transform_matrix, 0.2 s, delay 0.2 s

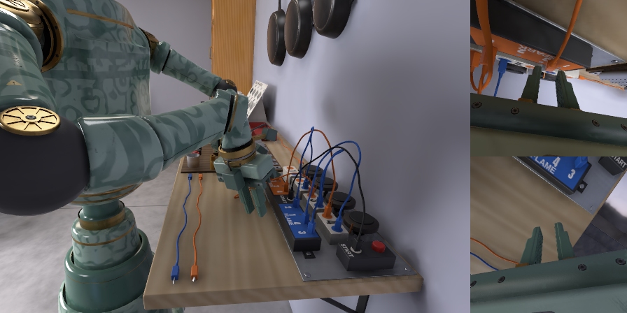R 460 -158 928, 28 12 -95, 83 -53 17, 21. L 509 144 882, 68 40 -61, -50 86 0, 24. Base. Camera 463 -630 1214, -10 93 -34, 99 11 3
right matrix: 0.488 0.827 0.278 0.460 0.837 -0.534 0.121 -0.158 0.249 0.174 -0.953 0.928; gripper: 0.021
left matrix: -0.526 -0.505 0.685 0.509 -0.310 0.863 0.398 0.144 -0.792 -0.003 -0.610 0.882; gripper: 0.024
base: 0.000 0.000 0.000

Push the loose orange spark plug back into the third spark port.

right matrix: 0.490 0.826 0.278 0.460 0.836 -0.535 0.119 -0.158 0.247 0.174 -0.953 0.928
left matrix: -0.526 -0.500 0.688 0.510 -0.313 0.866 0.391 0.144 -0.791 -0.010 -0.611 0.872
base: 0.000 0.000 0.001
